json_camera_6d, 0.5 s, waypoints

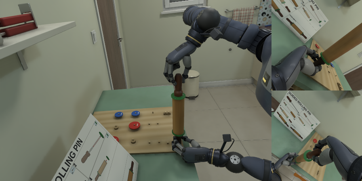R 155 -36 672, 11 88 45, -99 13 -2, 17, tips 14 30 124, 24 62 125, 7 61 125, -10 43 56, -22 41 51. L 184 210 794, -40 -33 86, 91 -26 33, 17, tips 15 -28 124, 24 -60 125, 6 -61 125, -10 -43 56, -22 -42 50. Base. Camera 629, -11 -88 -45
{"right": {"position": [0.155, -0.036, 0.672], "rotation": [0.080, 0.447, -0.891, -0.991, 0.134, -0.021], "gripper": 0.017, "thumb": [0.014, 0.030, 0.124], "index": [0.024, 0.062, 0.125], "middle": [0.007, 0.061, 0.125], "ring": [-0.010, 0.043, 0.056], "little": [-0.022, 0.041, 0.051]}, "left": {"position": [0.184, 0.210, 0.794], "rotation": [-0.115, -0.908, -0.402, 0.909, -0.259, 0.326], "gripper": 0.017, "thumb": [0.015, -0.028, 0.124], "index": [0.024, -0.060, 0.125], "middle": [0.006, -0.061, 0.125], "ring": [-0.010, -0.043, 0.056], "little": [-0.022, -0.042, 0.050]}, "base": [0.000, 0.000, 0.000]}

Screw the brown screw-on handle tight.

{"right": {"position": [0.155, -0.037, 0.672], "rotation": [-0.265, 0.467, -0.843, -0.959, -0.033, 0.283], "gripper": 0.003, "thumb": [0.021, 0.060, 0.112], "index": [0.021, 0.046, 0.119], "middle": [0.006, 0.048, 0.119], "ring": [-0.010, 0.043, 0.056], "little": [-0.021, 0.041, 0.051]}, "left": {"position": [0.184, 0.212, 0.795], "rotation": [-0.122, -0.911, -0.394, 0.907, -0.263, 0.328], "gripper": 0.003, "thumb": [0.016, -0.057, 0.113], "index": [0.021, -0.046, 0.120], "middle": [0.005, -0.046, 0.118], "ring": [-0.011, -0.043, 0.055], "little": [-0.022, -0.042, 0.050]}, "base": [0.000, 0.000, -0.001]}
